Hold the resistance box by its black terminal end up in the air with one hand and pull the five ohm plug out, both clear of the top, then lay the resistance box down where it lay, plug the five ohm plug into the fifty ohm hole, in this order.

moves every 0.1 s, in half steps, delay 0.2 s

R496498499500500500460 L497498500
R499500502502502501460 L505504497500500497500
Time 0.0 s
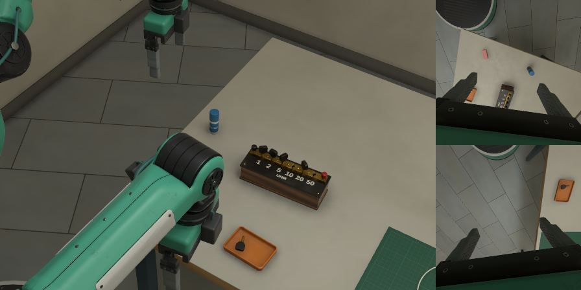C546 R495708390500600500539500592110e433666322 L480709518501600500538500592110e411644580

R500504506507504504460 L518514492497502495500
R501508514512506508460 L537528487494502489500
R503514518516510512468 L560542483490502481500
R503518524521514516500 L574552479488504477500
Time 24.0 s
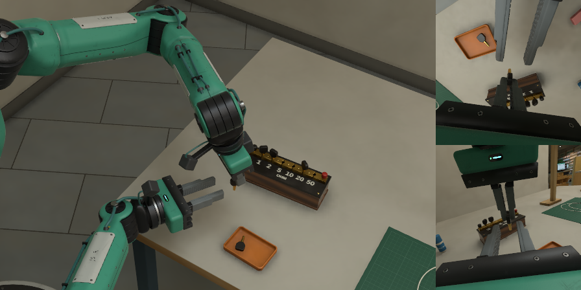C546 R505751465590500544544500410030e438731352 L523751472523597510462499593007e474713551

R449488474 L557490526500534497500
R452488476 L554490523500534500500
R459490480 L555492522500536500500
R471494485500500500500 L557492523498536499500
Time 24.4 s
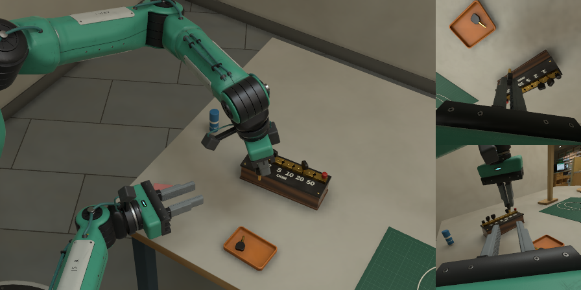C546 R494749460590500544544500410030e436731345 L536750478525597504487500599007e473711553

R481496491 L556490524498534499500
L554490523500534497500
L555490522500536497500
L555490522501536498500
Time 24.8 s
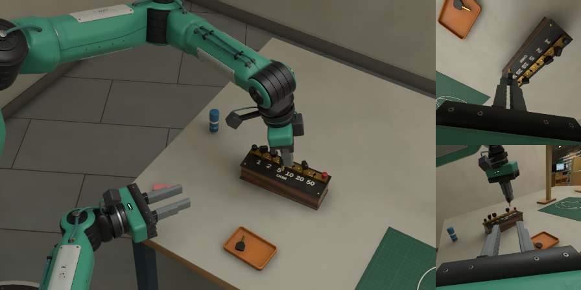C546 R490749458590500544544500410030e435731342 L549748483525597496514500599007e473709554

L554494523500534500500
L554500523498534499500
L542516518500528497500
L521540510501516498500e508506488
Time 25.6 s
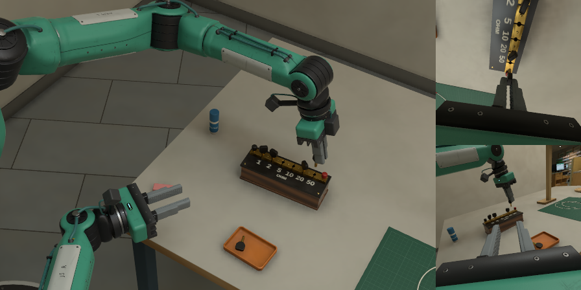C546 R490749458590500544544500410030e435731343 L565757490523597488547500588007e476711550

hold
hold
hold
L498504499500502500500
L500512497502502501500
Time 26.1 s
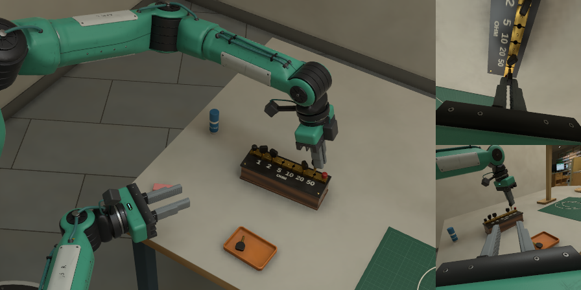C546 R490749458590500544544500410030e435731343 L565759490523596488546500589007e476711550

L498514496
L497510497
L497508500
L497508500
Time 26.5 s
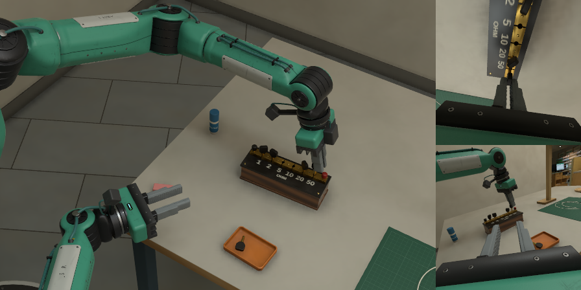C546 R490749458590500544544500410030e435731343 L566762490522597488547500588007e476712549

L498506499
hold
hold
hold
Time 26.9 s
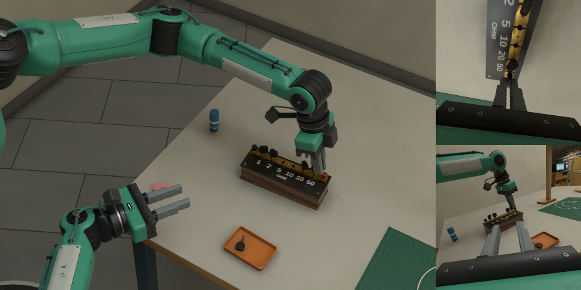C546 R490749458590500544544500410030e435731343 L566764490522597488547500588007e476713548

hold
hold
L497494497
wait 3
L497506500
L497514500
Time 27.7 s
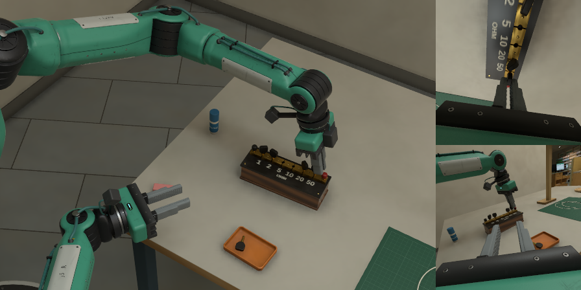C546 R490749458590500544544500410030e435731343 L566763490522597488547500588007e476713548

L498516499
L498522499
hold
hold
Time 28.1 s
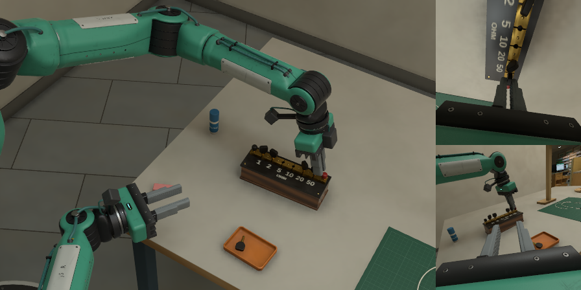C546 R490748458590500544544500410030e435731343 L566764490523597488547500588007e476714548

L497514500
L497508500
hold
hold
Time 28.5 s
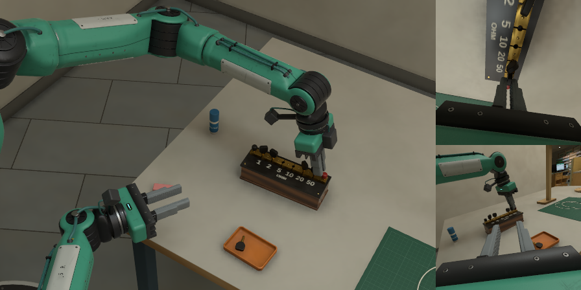C546 R490749458590500544544500410030e435731343 L566765490523597488547500588007e476714548

hold
hold
L498498499500500500500
hold
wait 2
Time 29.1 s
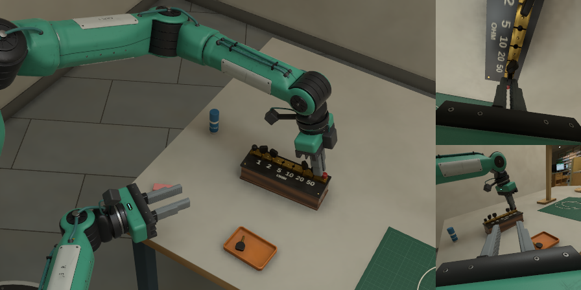C546 R490749458590500544544500410030e435731343 L566765490523597488547500588007e476714548

L497498500500500500511
hold
hold
hold
hold
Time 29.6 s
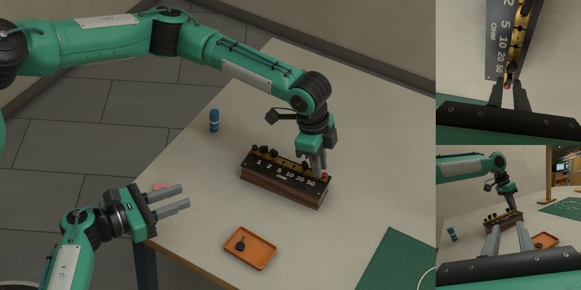C546 R490749458590500544544500410030e435731343 L566765490523597488547500588018e476714548

L497488497
L497476497
L496454499
L497434500
L498418499
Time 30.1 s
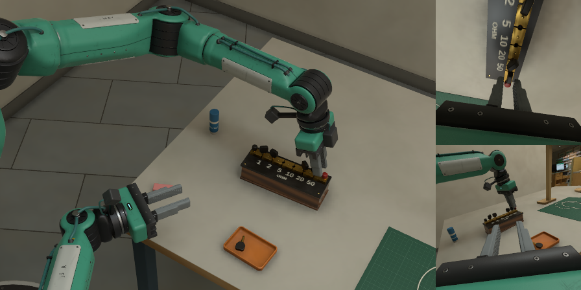C546 R490749458590500544544500410030e435731343 L566762490523597488547500588018e476712549

L497408497
L497420497
L498444499
L498470499
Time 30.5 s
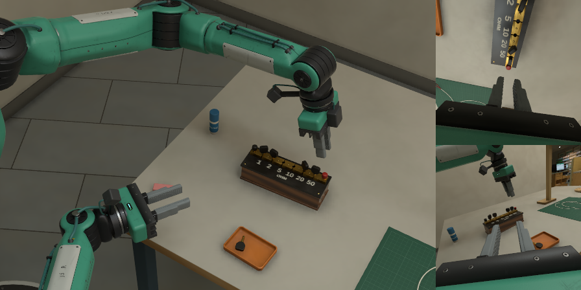C546 R490749458590500544544500410030e435731343 L566744490523597488547500588018e478707549

hold
hold
L496496499
hold
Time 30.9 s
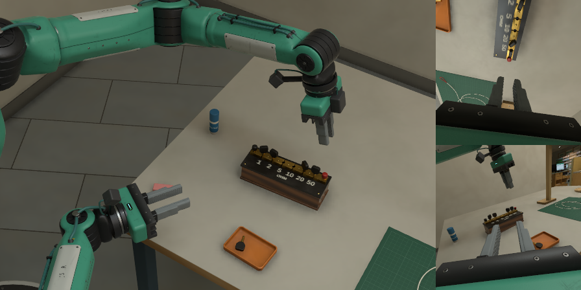C546 R490749458590500544544500410030e435731343 L566739490523597488547500588018e478706548

hold
hold
hold
hold
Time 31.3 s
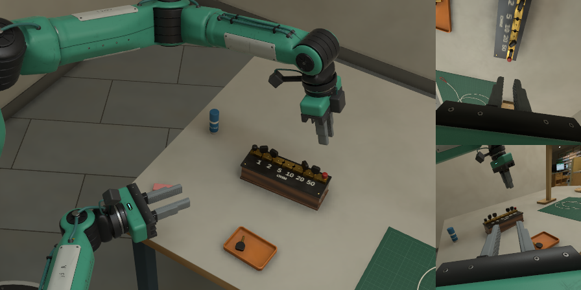C546 R490749458590500544544500410030e435731343 L566738490523597488547500588018e478706548

hold
hold
hold
hold
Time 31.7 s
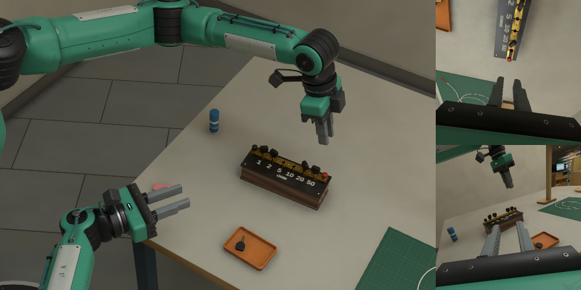C546 R490749458590500544544500410030e435731343 L566738490523597488547500588018e478706548

done
